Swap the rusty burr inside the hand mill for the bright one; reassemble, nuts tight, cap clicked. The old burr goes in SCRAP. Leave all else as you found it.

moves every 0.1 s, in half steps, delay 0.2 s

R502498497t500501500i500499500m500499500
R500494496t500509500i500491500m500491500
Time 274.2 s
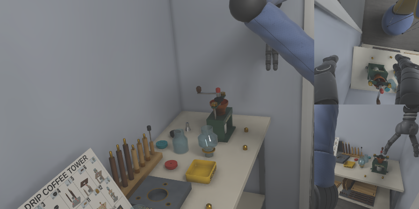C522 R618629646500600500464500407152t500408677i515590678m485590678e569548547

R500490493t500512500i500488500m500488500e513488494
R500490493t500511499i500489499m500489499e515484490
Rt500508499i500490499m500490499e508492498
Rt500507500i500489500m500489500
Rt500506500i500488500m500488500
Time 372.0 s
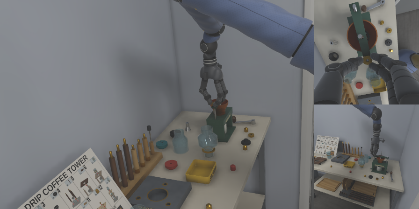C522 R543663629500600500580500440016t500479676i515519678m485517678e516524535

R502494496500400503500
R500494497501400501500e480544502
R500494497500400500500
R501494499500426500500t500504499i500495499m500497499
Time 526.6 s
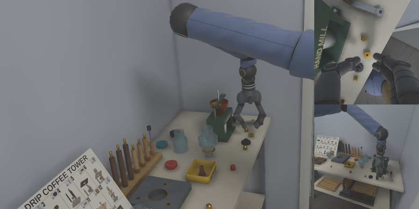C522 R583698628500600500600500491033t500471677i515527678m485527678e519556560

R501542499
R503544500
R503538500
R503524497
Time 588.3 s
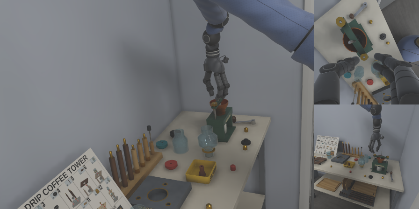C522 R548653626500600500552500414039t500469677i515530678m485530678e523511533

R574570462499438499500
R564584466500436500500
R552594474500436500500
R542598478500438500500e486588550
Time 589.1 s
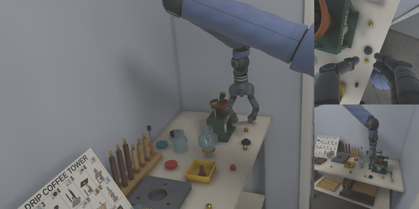C522 R573685614500600500599500483039t500469676i515530678m485530678e514538545

R502524496
hold
R501496499
hold
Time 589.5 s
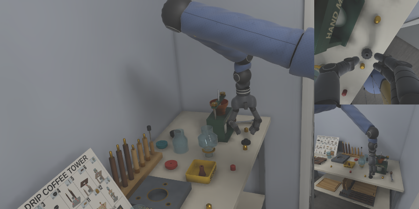C522 R574697613500600500600500498039t500469676i515530678m485530678e513548549

hold
hold
hold
R501508499
R501522499
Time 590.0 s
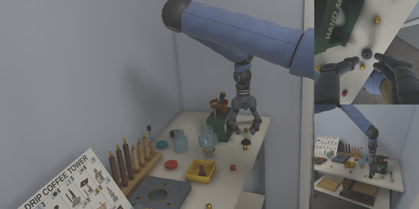C522 R574697613500600500600500498039t500469676i515530678m485530678e513548549

R503536500
R503540500e509530524
R503532500e509524522
R501520499e505520514
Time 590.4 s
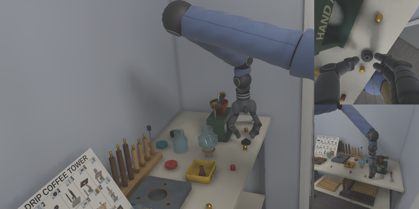C522 R574704614500600500600500498039t500469676i515530678m485530678e513552551

Re502516509
R502500496
hold
Rt500504500i500496500m500496500
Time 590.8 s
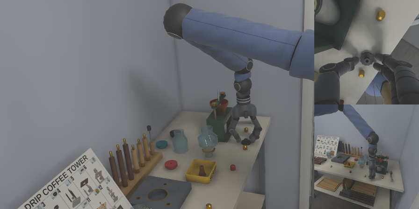C522 R574708614500600500600500498039t500469676i515530678m485530678e514555553

R501496499t500505500i500495500m500495500
Rm500495500
Rt500505500i500495500m500495500
Rt500504500i500495500m500495500
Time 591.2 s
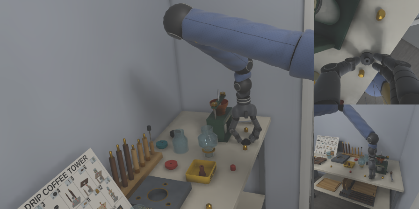C522 R574708614500600500600500498032t500472676i515526678m485526678e513555553

Rt500504500i500495500m500495500
Rt500504500i500495500m500495500
Rt500504500i500495500m500495500
Rt500504500i500495500m500495500
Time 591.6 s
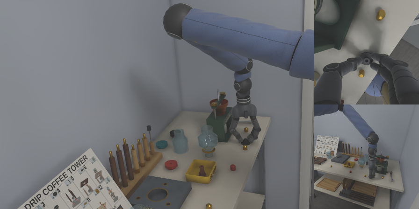C522 R574708614500600500600500498021t500477676i515521678m485521678e513555553

Rt500501500i500499500m500499500
Rt500504498i500497498m500497498
Rt500507497i500495497m500495497
Rt500508497i500494498m500494498
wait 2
R501480499i500494498
R501460499
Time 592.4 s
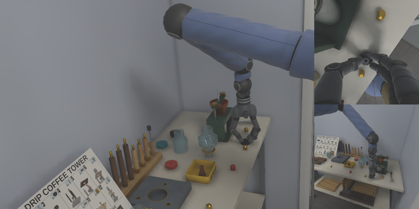C522 R574708614500600500600500498019t500478676i515519678m485520678e513555553

R500440497
R500424497
R497412503500504500500
R491404511500510500500e511438479
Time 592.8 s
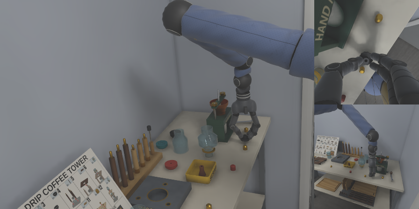C522 R574701614500600500600500498018t500479676i515519678m485520679e513550550

R485400519499514501500
R479400527499516501500
R474404534499520499500
R470406538499522499500
